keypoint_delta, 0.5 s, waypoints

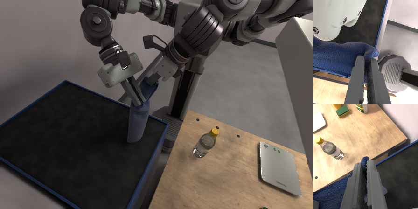R -16 319 267, 53 71 -47, -67 1 -74, 7. L 3 319 371, -47 87 19, 37 0 93, 7. Camera 613, 7 76 65, 100 -9 0

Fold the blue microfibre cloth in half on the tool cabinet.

R514475493496500496502500503 L512476495499501496502501504
